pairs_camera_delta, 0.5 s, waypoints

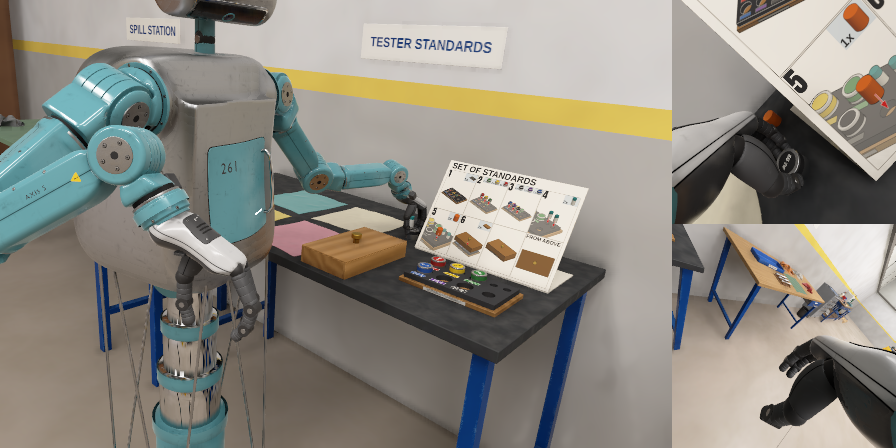R -150 119 653, -8 95 30, 95 16 -25, 56, tips 15 11 125, 21 82 125, 4 82 125. L 251 18 1731, -8 95 30, -76 14 -64, 33, tips 15 -22 124, 22 -70 125, 4 -69 125. Base. Camera 548, 8 -95 -30

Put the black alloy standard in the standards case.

R: position x=+0 y=+0 z=+0 rotation rx=+0.1 ry=+0.0 rz=+0.1 grip=+1 thumb thumb_x=+0 thumb_y=-1 thumb_z=+0 index index_x=+0 index_y=+0 index_z=+0 middle middle_x=+0 middle_y=+0 middle_z=+0 | L: position x=-4 y=-46 z=-20 grip=-15 thumb thumb_x=+1 thumb_y=-16 thumb_z=-4 index index_x=-1 index_y=+10 index_z=-3 middle middle_x=+0 middle_y=+6 middle_z=-2
